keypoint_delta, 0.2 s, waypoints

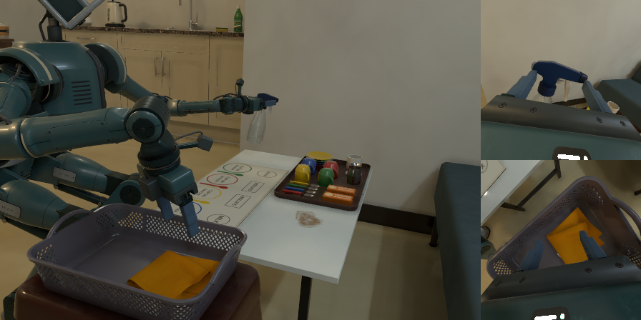R -100 344 678, 20 96 20, 68 1 -73, 70. L 113 287 1692, 72 1 69, 69 1 -72, 88. Base. Camera 543, 1 31 95, 100 -4 0

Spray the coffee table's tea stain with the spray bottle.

R505531470499503496499501495 L502498502500499499501499499 B500500500
